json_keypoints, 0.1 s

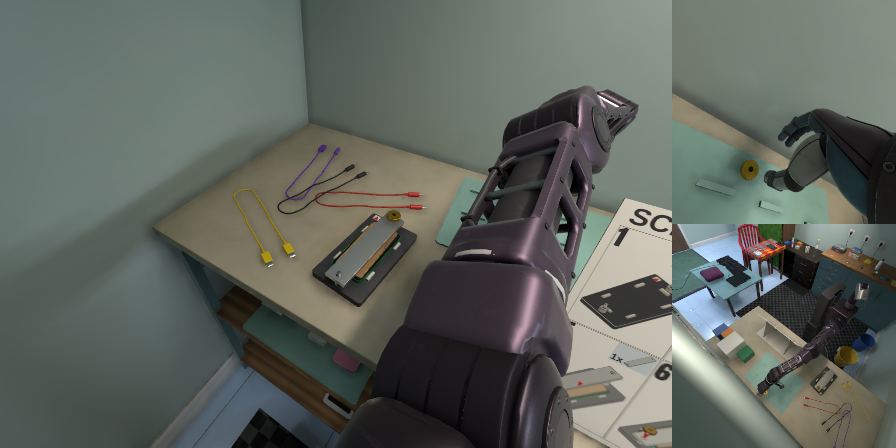R 42 -828 944, 0 -3 -100, -9 -100 3, 42, tips 12 12 104, 20 67 105, 5 67 105, -8 34 55, -18 33 49. Base. Head -53 44. Camera 99 -68 1338, 43 -57 -70, -80 -60 0
{"arm": {"points": [42.2, -823.8, 1064.4, 44.8, -797.1, 943.4, 39.4, -858.8, 945.5], "thumb": [12.4, 12.2, 104.0], "index": [19.9, 66.8, 105.1], "middle": [5.1, 66.8, 104.7], "ring": [-8.3, 34.2, 55.2], "little": [-18.2, 33.4, 49.4]}, "base": [0.0, 0.0, 0.000], "head": [-0.922, 0.768]}

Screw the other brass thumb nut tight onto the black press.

{"arm": {"points": [42.1, -823.6, 1043.6, 44.7, -797.0, 922.6, 39.3, -858.6, 924.7], "thumb": [12.5, 11.9, 104.1], "index": [19.9, 67.0, 105.1], "middle": [5.1, 66.9, 104.7], "ring": [-8.4, 34.5, 55.2], "little": [-17.6, 33.5, 48.7]}, "base": [0.1, 0.0, 0.000]}
